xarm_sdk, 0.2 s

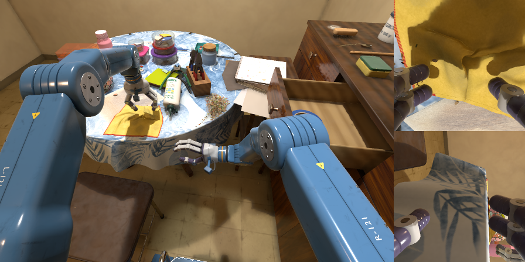R 555 137 729, 0 98 -17, 0 17 98, 59, tips 0 -39 145, 12 37 147, -12 37 147. L 720 325 800, 10 -1 -99, -28 96 -4, 57, tips 0 38 146, 12 -37 147, -12 -35 147. Head 9 47. Camera 154 12 1320, 66 10 -74, 15 -99 0
right.set_servo_cartesian([554.7, 137.3, 728.9, 100.0, -0.1, 180.0])
right.set_gripper_position(398)
right.move_thumb(0.0, -38.7, 145.4)
right.move_index(11.5, 37.5, 146.5)
right.move_middle(-11.5, 37.5, 146.5)
left.set_servo_cartesian([719.6, 324.9, 799.7, -177.9, 5.5, -163.3])
left.set_gripper_position(383)
left.move_thumb(0.0, 37.7, 145.8)
left.move_index(11.5, -37.2, 146.6)
left.move_middle(-11.5, -35.1, 146.6)
head.move(8.6, 47.0)

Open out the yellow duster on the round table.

right.set_servo_cartesian([554.8, 137.4, 728.8, 100.0, -0.1, 179.9])
right.set_gripper_position(402)
right.move_thumb(0.0, -39.5, 145.7)
right.move_index(11.5, 37.8, 146.6)
right.move_middle(-11.5, 37.8, 146.6)
left.set_servo_cartesian([728.2, 325.4, 800.1, -177.3, 6.8, -162.4])
left.set_gripper_position(324)
left.move_thumb(0.0, 32.7, 145.8)
left.move_index(11.5, -32.2, 146.6)
left.move_middle(-11.5, -30.1, 146.6)
head.move(8.5, 47.0)
